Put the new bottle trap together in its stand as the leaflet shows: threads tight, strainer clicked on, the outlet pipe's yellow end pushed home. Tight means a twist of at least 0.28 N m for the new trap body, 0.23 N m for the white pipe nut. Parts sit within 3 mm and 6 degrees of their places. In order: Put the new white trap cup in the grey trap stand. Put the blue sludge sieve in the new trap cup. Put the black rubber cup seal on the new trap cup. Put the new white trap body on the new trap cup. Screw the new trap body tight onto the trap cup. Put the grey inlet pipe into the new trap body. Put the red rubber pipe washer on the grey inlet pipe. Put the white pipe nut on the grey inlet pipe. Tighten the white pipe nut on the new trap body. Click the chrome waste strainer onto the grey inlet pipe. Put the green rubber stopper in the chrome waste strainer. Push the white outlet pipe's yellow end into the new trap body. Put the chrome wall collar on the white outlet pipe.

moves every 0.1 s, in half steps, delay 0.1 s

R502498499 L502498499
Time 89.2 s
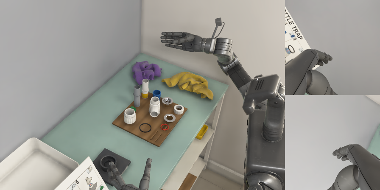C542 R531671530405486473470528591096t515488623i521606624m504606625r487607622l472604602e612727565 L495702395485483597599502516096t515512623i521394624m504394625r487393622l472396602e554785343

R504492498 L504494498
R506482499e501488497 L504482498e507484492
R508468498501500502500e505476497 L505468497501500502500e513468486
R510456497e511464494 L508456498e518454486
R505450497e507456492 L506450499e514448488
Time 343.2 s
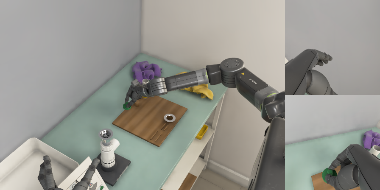C542 R486748512452587485470500595002t515535624i516558626m506545563r490543556l478542551e594689499 L461656362502483599600502498096t515512623i521394624m504394625r487393622l472396602e519733292

R475440403500494500500e476476493
R475438403500494500500e471478490
R475438403498494499500e466476486
R474440400498494499500e459476482
R475442403500494500500e459474480
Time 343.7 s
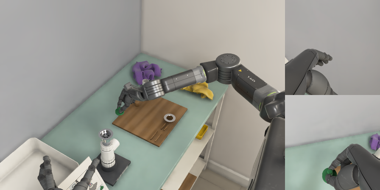C542 R479734488453587483465500594002t515535624i516558626m506545563r490543556l478542551e586683496 L461656362502483599600501498096t515512623i521394624m504394625r487393622l472396602e519733292

R474440400500494500500e455474475
R476440401500494500500e450472470 Le499500502
R476442401500494500500e450470467
R477454407500494500500 Le496504500
R477464414500494500500
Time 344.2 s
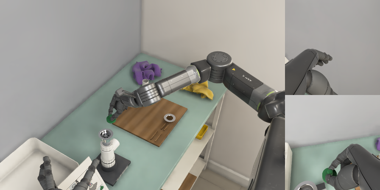C542 R473719463454586481460499592002t515535624i516558626m506545563r490543556l478542551e574676488 L461655362502483599600502498096t515512623i521394624m504394625r487393622l472396602e519732292

R484496430e460500469
R486504450499498502500e472498476
R495520474500498500500
R500520488
R504516498
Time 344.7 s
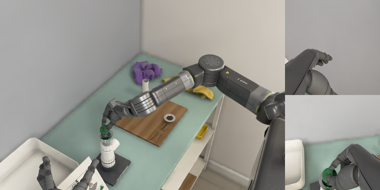C542 R469722451455587479458500591002t515535624i516558626m506545563r490543556l478542551e567677483 L461656362502483599600501498096t515512623i521394624m504394625r487393622l472396602e519733292

hold
hold
R502498501
hold
Rt503511497
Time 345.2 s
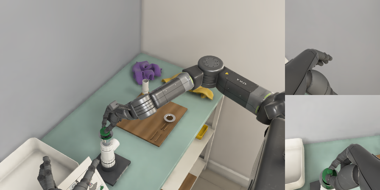C542 R469723451455587479458500591002t515535624i516558626m506545563r490543556l478542551e567678483 L461656362502483599600501498096t515512623i521394624m504394625r487393622l472396602e519733292

R503500502
R503502502
R505508503499500497500
R503512502
R503514502
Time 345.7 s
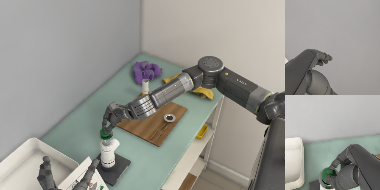C542 R470725451456587479458501591002t516534624i516558626m506545563r490543556l478542551e567679483 L461656362502483599600501498096t515512623i521394624m504394625r487393622l472396602e519733292

R503514499
R503510502
R503506499
hold
hold
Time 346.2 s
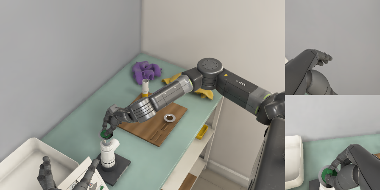C542 R470727451456587479458500591002t516534624i516558626m506545563r490543556l478542551e567680483 L461656362502483599600501498096t515512623i521394624m504394625r487393622l472396602e519733292

R503498502
Rt501512497
hold
hold
hold
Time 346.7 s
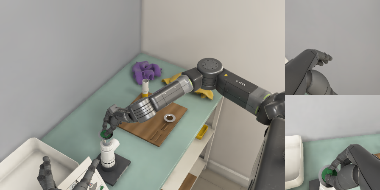C542 R470727451456587479458500591002t516534625i516558626m506545563r490543556l478542551e567680483 L461656362502483599600501498096t515512623i521394624m504394625r487393622l472396602e519733292

R505500503
hold
hold
hold
Rt500509497i501491497
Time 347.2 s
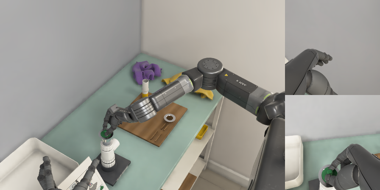C542 R470727451456587479458500591002t516534625i516558626m506545563r490543556l478542551e567680483 L461656362502483599600501498096t515512623i521394624m504394625r487393622l472396602e519733292

Rt500503499i500497499
Rt500499500i500501500
Rt500499500
Rt500498500i500502500
Rt500498500i500502500
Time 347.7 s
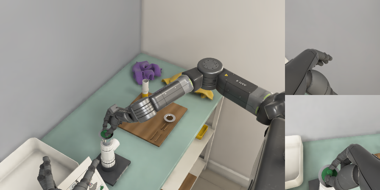C542 R470727451456587479458501591006t516532625i516560626m506545563r490543556l478542551e567680483 L461656362502483599600501498096t515512623i521394624m504394625r487393622l472396602e519733292

Rt500495500i499506500m500500502r500499501l500499501
Rt499491500i499508500m500501504r500499502l500500503
Rt498491499i499508499m500499505r500498506l500499504
Rt499495499i500506499m500498507r500499504
R502496501t500501500i500503500l501498505
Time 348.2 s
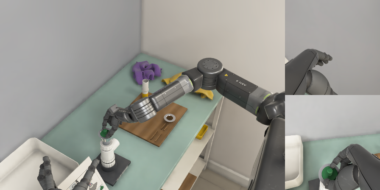C542 R470727451456587479458501591019t515523624i515569625m506544569r490541561l478541555e567681483 L461656362502483599600501498096t515512623i521394624m504394625r487393622l472396602e519733292

R503490502t500497500i500506500m500499504r500498503l501498503
R504482505t500491500i500510500m500500502r500498503l501499503
R512476519500502500500t500490500i500509500m500500502r500499503
R517478538500506500500m500500502e518484516
R529488564501510498500r500501501l500500501e534488528
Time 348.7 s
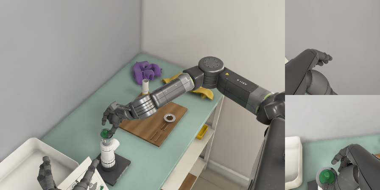C542 R471724455456587480460500591032t515514624i515580625m506543574r490539565l479539559e569679485 L461656362502483599600501498096t515512623i521394624m504394625r487393622l472396602e519733292

R537500586501512498500r500501501e546494535
R543514599501512498500r500501501e553508539
R544518604501514498500e559508538
R545524607501514498500e558512535 Le497502501
R545514607500514500500e560504532
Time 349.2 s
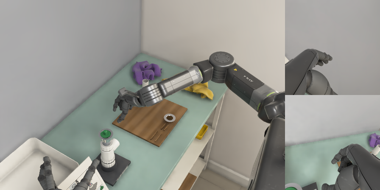C542 R481726479455588486470500595034t515513624i515580625m506543574r490540566l479539560e583679494 L461655362502483599600502498096t515512623i521394624m504394625r487393622l472396602e519732292

R548528606499514497500e553512528
R543518606501516498500e549506523
R545524607501516498500e549510520
R544518604501514498500e546508516
R546520605501514498500e543506514
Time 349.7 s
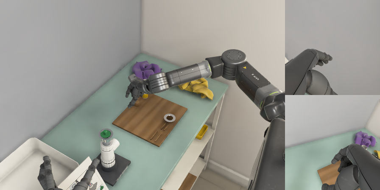C542 R492733507455589492482501598034t515513624i515580625m506543574r490540566l479539560e596681500 L461656362502483599600501498096t515512623i521394624m504394625r487393622l472396602e518733292

R544522604501514498500e533508511
R546522605501514498500e532510510
R543520603501514498500e526508507
R544522604501516498500e523508505
R543520606501516498500e512508503
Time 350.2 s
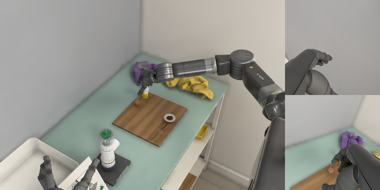C542 R503739534456590497495500600034t515513624i515580625m506543574r490540566l479539560e603683502 L461656362502483599600501498096t515512623i521394624m504394625r487393622l472396602e519733292

R544520604501514498500e511510502
R544520601501514498500e503512499
R542520596501514498500e499508497
R535514582500512500500
R526510558500508500500
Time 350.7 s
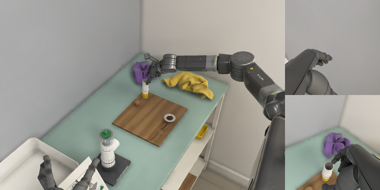C542 R513745559458591502506501600034t515513624i515580625m506543574r490540566l479539560e604686502 L461656362502483599600501498096t515512623i521394624m504394625r487393622l472396602e519733292

R516504535502506501500
R508500517
hold
hold
hold
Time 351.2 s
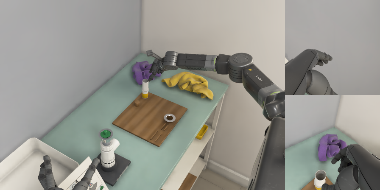C542 R515746564457590504509500600034t515513624i515580625m506543574r490540566l479539560e603687502 L461656362502483599600502498096t515512623i521394624m504394625r487393622l472396602e519733292

hold
hold
R500496496
hold
R500496496
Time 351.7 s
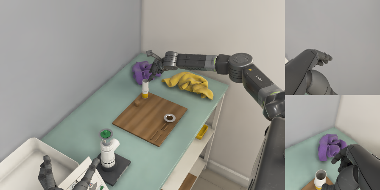C542 R515746564457590504509500600034t515513624i515580625m506543574r490540566l479539560e603687502 L461656362502483599600502498096t515512623i521394624m504394625r487393622l472396602e519733292

hold
hold
hold
R498502499t500502500i500499500
R496512500t500506500i500495500m500500499r500500499l500500499
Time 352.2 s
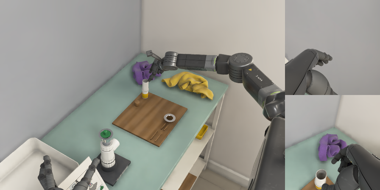C542 R515746563457590504509500600033t515513624i515580625m506543574r490540566l479539560e603687502 L461656362502483599600502498096t515512623i521394624m504394625r487393622l472396602e519733292

R490524501t500502500i500498500m500501500r500500501l501500500
R485534502499500497500t500503500i500497500m500501500r500500501
R482536503t500499500i500501500m500500501
R482536503500500500500
R489526503t500499500i500501500
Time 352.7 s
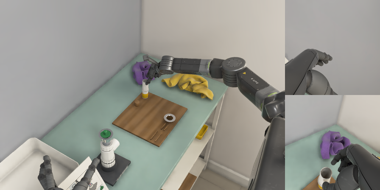C542 R511755564458591503509501600029t515516624i515577625m506544575r490540566l479539560e595692499 L461656362502483599600501498096t515512623i521394624m504394625r487393622l472396602e519733292

R493516500
R498504499
hold
hold
R501498498
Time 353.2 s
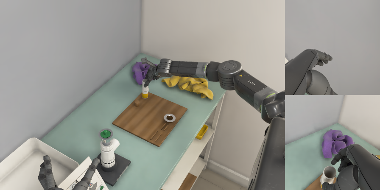C542 R510757565458591503509500600030t515516624i515577625m506544575r490540566l479539560e593693498 L461656362502483599600502498096t515512623i521394624m504394625r487393622l472396602e519733292

hold
Rt500505500i500496500
hold
Rt500505500i500496500
Rt500504500i500496500
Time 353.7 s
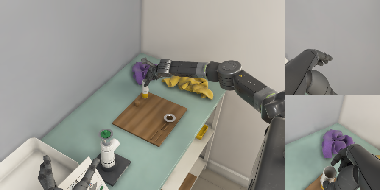C542 R510757565458591503509500600023t515520624i515574625m506544575r490540566l479539560e593693498 L461656362502483599600502498096t515512623i521394624m504394625r487393622l472396602e519733292

Rt500504500i500496500
Rt500504500i500496500
Rt500504500i500496500
Rt500504500i500496500
Rt500501500i500499500
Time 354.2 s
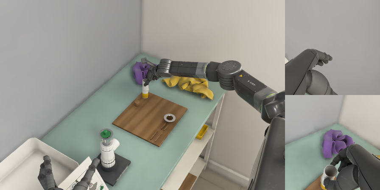C542 R510757565458591503509500600016t515525625i515569625m506544575r490540566l479539560e593693498 L461656362502483599600502498096t515512623i521394624m504394625r487393622l472396602e519733292

Rt501508498i501493498m500500498r500500498l500500499
Rt501515496i502485496m500500497r500500497l500500497
Rt501520494i502481494m500500497
Rm500500497r500500497l501500497
Ri503481494m500500497r500500497
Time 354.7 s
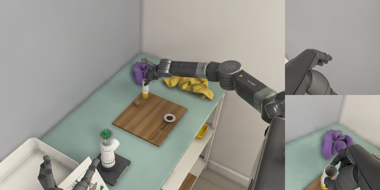C542 R510757565458591503509500600014t515527624i515568625m506544571r490540563l479539557e593693498 L461656362502483599600502498096t515512623i521394624m504394625r487393622l472396602e519733292

Rm500500497r500500497l500500498
Rm500500497r500500497l500500498
hold
Rm500500497r500501497l500501498
R501490498
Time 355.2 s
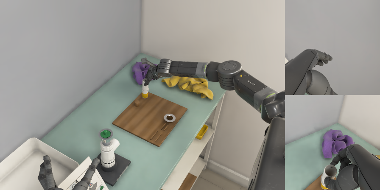C542 R510757565458591503509500600014t515527624i516568625m507544566r491541558l479540553e593693498 L461656362502483599600502498096t515512623i521394624m504394625r487393622l472396602e519733292

R501480498t503519494m500500497l500501498
R503464499r499501499
R503452499
R501438498m500501499r499501499l500501499
R500436496497500501500e506466509
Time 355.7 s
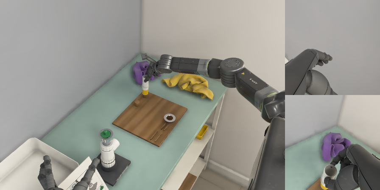C542 R510749565458591504509500600014t516527624i516568625m507544564r490542557l478541551e595689499 L461656362502483599600502498096t515512623i521394624m504394625r487393622l472396602e519733292

R498444487493502503500
R498458476486504503500t502518495r500501499
R495480462477504507500
R493496454470506510500
R493510446465508511500
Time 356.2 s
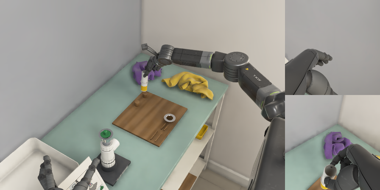C542 R508741558454588492512515598014t516527624i516568625m507545563r490543556l478541551e598685501 L461656362502483599600502498096t515512623i521394624m504394625r487393622l472396602e518733292

R491514441464508513500
R492516439462508512500
R491518438462510512500
R491516441463510510500
R492518439462508512500
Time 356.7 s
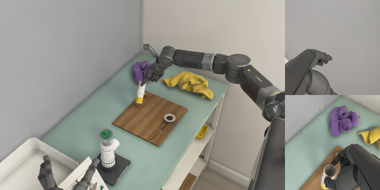C542 R505745542443577470517547587014t516527624i516568625m507545563r490543556l478541551e600688501 L461656362502483599600502498096t515512623i521394624m504394625r487393622l472396602e518733292

R491516441464508513500
R492518439464508513500e511512502
R491518438462508512500
R491516438462508512500
R491518438462508512500
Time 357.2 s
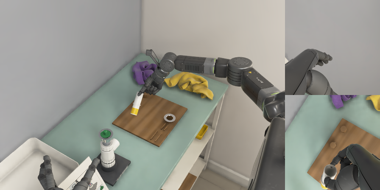C542 R502749526433557453516574566014t516527624i516568625m507545563r490543556l478541551e603692501 L461656362502483599600502498096t515512623i521394624m504394625r487393622l472396602e519733292

R491518438464508513500
R492518439464508513500
R492518439462508512500
R492520439462508512500
R489520437462508512500
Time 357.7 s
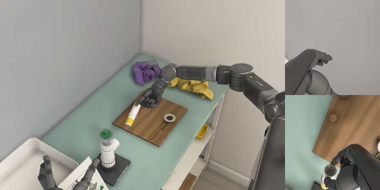C542 R499754511424532444511592537014t516527624i516568625m507545563r490543556l478541551e606700500 L461656362502483599600502498096t515512623i521394624m504394625r487393622l472396602e519733292

R492518436464508513500
R490518435464510513500t503519494i501481494
R490518435465508511500
R488516439469506509500e502528489
R487512445477504507500e498520492
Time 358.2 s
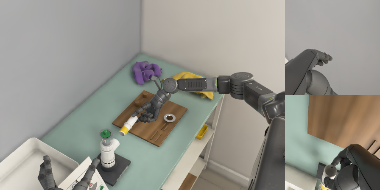C542 R495758493417505444502600505014t517527624i515568625m507545563r490543556l478541551e608708498 L461656362502483599600502498096t515512623i521394624m504394625r487393622l472396602e519733292

R485508451484504507500
R489502465
R491498476
R496498491500500500500
hold
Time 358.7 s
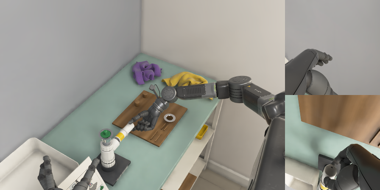C542 R493759487417500445500600500014t517527624i515568625m507545563r490543556l478541551e607711497 L461656362502483599600502498096t515512623i521394624m504394625r487393622l472396602e518733292

Rt500518495
R501496498
hold
R500496500
R497496501503496499500
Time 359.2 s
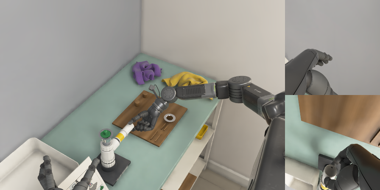C542 R493759487417500445500600500014t516527624i515568625m507545563r490543556l478541551e607711497 L461656362502483599600502498096t515512623i521394624m504394625r487393622l472396602e519733292

R492494502504492498500
R488494500505490496500
R487496494504492498500
R488496488
R494498487
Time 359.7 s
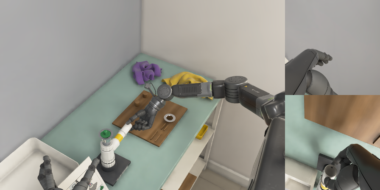C542 R490758486420503440502600503014t516527624i515568625m507545563r490543556l478541551e602710496 L461656362502483599600501498096t515512623i521394624m504394625r487393622l472396602e519733292

R497496489
hold
R499498497
hold
hold
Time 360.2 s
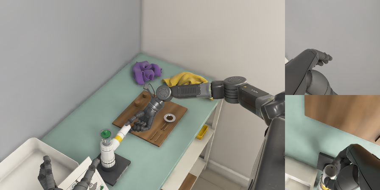C542 R489758485420503440502600503014t516527624i515568625m507545563r490543556l478541551e601710496 L461656362502483599600501498096t515512623i521394624m504394625r487393622l472396602e519733292

hold
hold
hold
hold
R503498499
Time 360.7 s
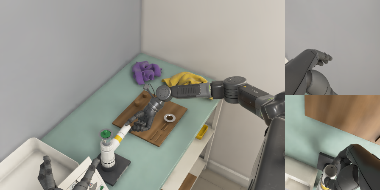C542 R489758485420503440502600503014t516527624i515568625m507545563r490543556l478541551e601710496 L461656362502483599600501498096t515512623i521394624m504394625r487393622l472396602e519733292

hold
hold
R502496497t500519494i503481494
R500496493
R495498485
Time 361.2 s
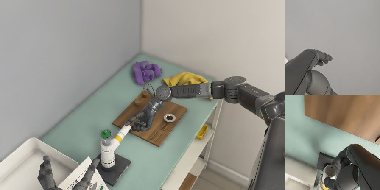C542 R489758485420503440502600503014t514527624i515568625m507545563r490543556l478541551e601710496 L461656362502483599600501498096t515512623i521394624m504394625r487393622l472396602e518733292

R492498479500502500500
R491498476
R494500480499502502500
R495502481496502502500
R498502485496502502500
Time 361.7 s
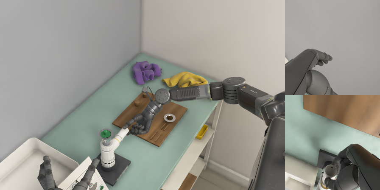C542 R486759480419502441501600502014t514527624i515568625m507545563r490543556l478541551e600711495 L461656362502483599600501498096t515512623i521394624m504394625r487393622l472396602e518733292

R500502488496502502500
R501500494
hold
hold
hold
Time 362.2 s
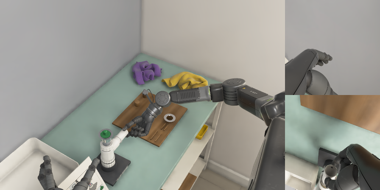C542 R486759478419500442500600500014t514527624i515568625m507545563r490543556l478541551e601712495 L461656362502483599600502498096t515512623i521394624m504394625r487393622l472396602e518733292

hold
Rt501514496i502485496
Rt501505499i501495499
Rt500499500i500501500
Rt500499500i500501500
